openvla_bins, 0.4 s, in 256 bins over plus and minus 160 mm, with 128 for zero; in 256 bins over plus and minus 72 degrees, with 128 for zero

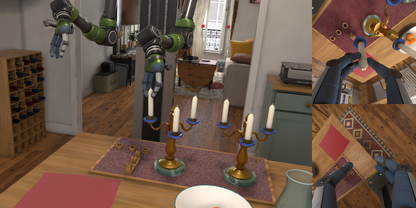R -423 -216 1343, -18 98 -3, -64 -9 77, 51, tips 0 -35 145, 12 33 146, -12 33 146. L -18 -40 1215, -12 99 8, 54 13 -83, 10, tips 0 13 145, 12 -15 147, -12 -13 146. Base. Camera 632, 6 -95 -30

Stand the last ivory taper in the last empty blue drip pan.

128 128 128 128 128 128 103 128 128 128 128 128 128 128 128 128 127 133 129 128 128 128 0 128 128 128 128 129 127 128 128 128 128 128 128
